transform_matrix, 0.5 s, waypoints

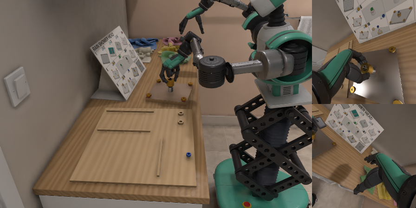R 400 -328 239, 0 0 -100, 100 0 0, 96, tips 15 -12 123, 21 106 124, 4 106 125, -13 107 122, -28 104 102. L 506 -25 83, 0 -1 -100, -95 -32 0, 30, tips 15 -24 124, 24 -69 125, 6 -69 125, -10 -43 56, -22 -42 51. Base. Camera 446 1185 625, 10 -87 -49, -100 -10 -3
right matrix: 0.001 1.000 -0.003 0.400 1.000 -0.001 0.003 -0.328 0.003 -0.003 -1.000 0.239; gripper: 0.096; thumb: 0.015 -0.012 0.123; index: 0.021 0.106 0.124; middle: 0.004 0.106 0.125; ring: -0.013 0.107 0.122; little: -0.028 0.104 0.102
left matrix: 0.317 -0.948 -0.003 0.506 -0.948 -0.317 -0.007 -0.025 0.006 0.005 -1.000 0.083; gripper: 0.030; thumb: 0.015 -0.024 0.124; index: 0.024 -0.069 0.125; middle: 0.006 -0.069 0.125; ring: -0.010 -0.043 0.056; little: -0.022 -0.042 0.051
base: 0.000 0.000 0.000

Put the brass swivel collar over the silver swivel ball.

right matrix: 0.000 1.000 -0.003 0.400 1.000 0.000 0.003 -0.328 0.003 -0.003 -1.000 0.239
left matrix: 0.317 -0.948 -0.003 0.506 -0.948 -0.317 -0.007 -0.025 0.006 0.005 -1.000 0.072; gripper: 0.015; thumb: 0.015 -0.042 0.119; index: 0.023 -0.060 0.123; middle: 0.006 -0.061 0.122; ring: -0.011 -0.043 0.055
